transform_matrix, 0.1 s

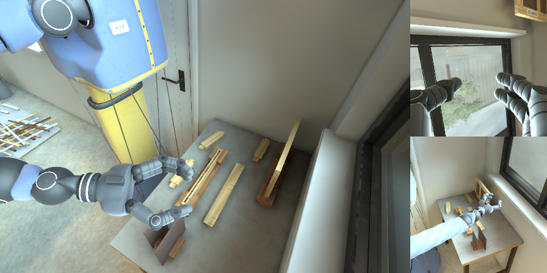R 740 -364 502, 76 64 -13, -62 77 16, 57, tips 0 -40 176, 15 39 178, -15 39 178. Base. Camera 920 -529 929, -42 55 -72, 79 62 2
matrix: -0.207 -0.622 0.755 0.740 0.042 0.766 0.642 -0.364 -0.977 0.165 -0.132 0.502; gripper: 0.057; thumb: 0.000 -0.040 0.176; index: 0.015 0.039 0.178; middle: -0.015 0.039 0.178
base: 0.000 0.000 0.000

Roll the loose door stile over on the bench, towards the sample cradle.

matrix: -0.250 -0.738 0.626 0.724 -0.145 0.668 0.730 -0.330 -0.957 0.092 -0.274 0.452; gripper: 0.058; index: 0.015 0.040 0.178; middle: -0.015 0.040 0.178
